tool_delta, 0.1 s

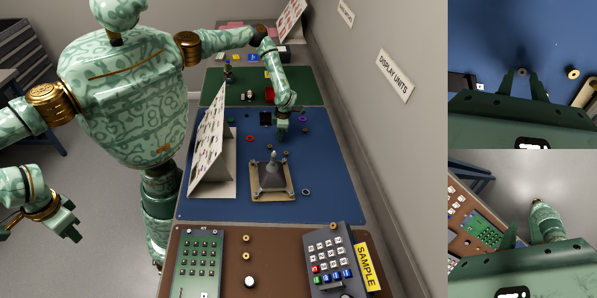R -416 596 301, 0 100 0, -87 0 50, 25. L 217 823 879, 0 100 0, -12 -1 -99, 33. Base. Camera 848, -4 71 70, 100 5 0

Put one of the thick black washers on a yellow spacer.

R500500500500500500500 L500500510500501500500 B500500500
